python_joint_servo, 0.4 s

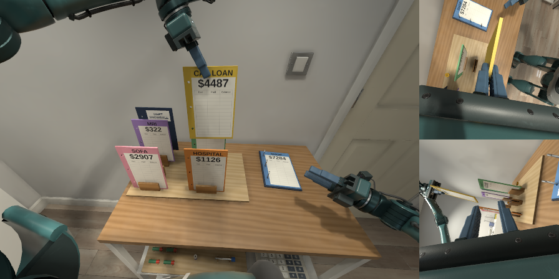R joints 42 54 -62 80 -3 52 -49, 526 -182 953, 34 94 9, 39 -5 -92, 32. L joints 132 36 -115 71 -37 85 -41, 521 163 1230, 6 -47 -88, -96 -26 8, 4. Torso joints 396. Base. Head 17 37. Camera 112 26 1338, 76 24 -60, 30 -96 0
right.servo_j([0.724, 0.947, -1.080, 1.402, -0.051, 0.904, -0.858])
right.gripper.move(0.032)
left.servo_j([2.296, 0.626, -2.003, 1.234, -0.651, 1.477, -0.720])
left.gripper.move(0.004)
torso.move(0.396)
base.move(0.000, 0.000, 0.000)
head.move(0.301, 0.648)

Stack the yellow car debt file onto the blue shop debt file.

right.servo_j([0.639, 1.000, -0.961, 1.648, 0.008, 0.986, -1.000])
left.servo_j([2.266, 0.605, -1.954, 1.277, -0.481, 1.478, -0.480])
left.gripper.move(0.000)
head.move(0.298, 0.646)
